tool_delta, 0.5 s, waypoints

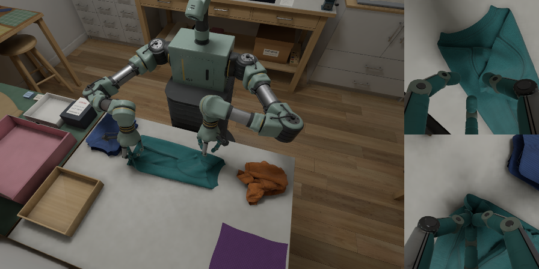R -315 813 472, -8 96 -26, 29 27 92, 1, tips 0 -10 143, 7 3 142, -8 3 142. L 20 787 484, -7 98 -20, -29 -21 -93, 37, tips 0 27 147, 23 -13 147, -23 -13 147. Base. Camera 863, 0 81 59, 100 0 0

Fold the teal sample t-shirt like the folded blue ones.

R500528509523500500519t500521486i473485476m526485477 L500500500500500500499t500499500i500500500m500500500 B500500500
